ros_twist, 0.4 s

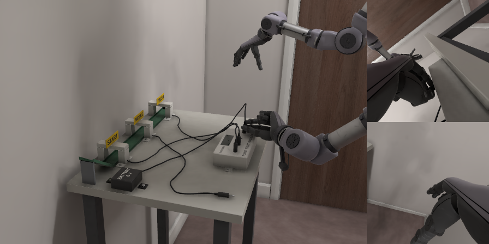R 584 -216 134, 0 0 -100, 100 0 0, 96, tips 15 -12 123, 26 105 124, 5 106 125, -16 106 122, -40 102 103. L 340 257 66, 99 11 -5, -11 99 -1, 7, tips 15 -37 124, 22 -60 126, 5 -57 125, -12 -42 58, -27 -39 53. Base. Camera -185 1342 556, 54 -76 -37, -81 -58 0

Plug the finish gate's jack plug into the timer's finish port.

right_twist: {linear: {x: 0.000, y: 0.000, z: 0.000}, angular: {x: 0.00, y: 0.00, z: 0.00}}
right_gripper: {position: 0.096}
right_thumb: {thumb_x: 0.000, thumb_y: 0.000, thumb_z: 0.000}
right_index: {index_x: 0.000, index_y: 0.000, index_z: 0.000}
right_middle: {middle_x: 0.000, middle_y: 0.000, middle_z: 0.000}
right_ring: {ring_x: 0.000, ring_y: 0.000, ring_z: 0.000}
right_little: {little_x: 0.000, little_y: 0.000, little_z: 0.000}
left_twist: {linear: {x: -0.059, y: 0.001, z: 0.021}, angular: {x: -0.01, y: 0.01, z: 0.00}}
left_gripper: {position: 0.025}
left_thumb: {thumb_x: 0.000, thumb_y: 0.026, thumb_z: 0.002}
left_index: {index_x: 0.001, index_y: -0.016, index_z: 0.001}
left_middle: {middle_x: 0.000, middle_y: -0.015, middle_z: 0.003}
left_ring: {ring_x: 0.001, ring_y: 0.005, ring_z: 0.015}
left_little: {little_x: 0.000, little_y: 0.002, little_z: 0.008}
cmd_vel: {linear: {x: 0.000, y: 0.000}, angular: {z: 0.000}}
